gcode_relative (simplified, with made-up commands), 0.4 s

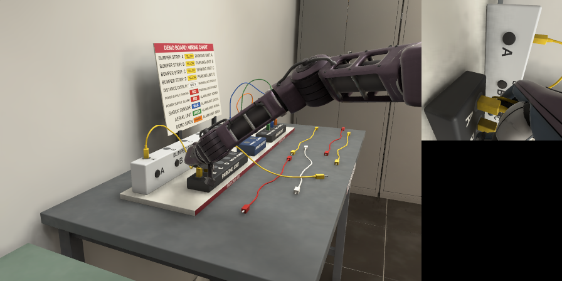R 402 -675 62, -40 -70 -59, 86 -51 2, 16, tips 13 19 104, 13 60 105, 5 36 60, -8 34 52, -18 33 48. Base. Camera 447 274 396, -6 -96 -26, -100 7 -1

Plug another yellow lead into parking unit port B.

G91 G1 X8.2 Y23.1 Z49.4 A0.2 B-0.4 C-2.5 S16.3
M100 (thumb) -0.4 1.9 -0.3
M100 (index) 0.2 -1.5 0.0
M100 (middle) 0.0 -0.1 1.4
M100 (ring) 0.0 0.1 1.6
M100 (little) -0.5 0.0 1.1
